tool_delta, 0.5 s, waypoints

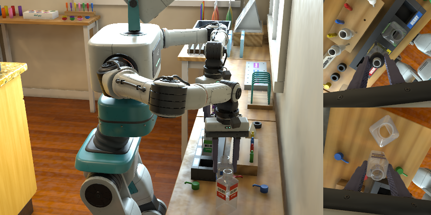R 188 718 1225, 0 100 0, -100 0 1, 49. L 175 668 1497, 0 100 1, -83 0 -56, 37. Base. Camera 815, -1 38 92, 100 2 0

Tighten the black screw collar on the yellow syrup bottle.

R500500500500500499495 L500500500500500535514 B499500500
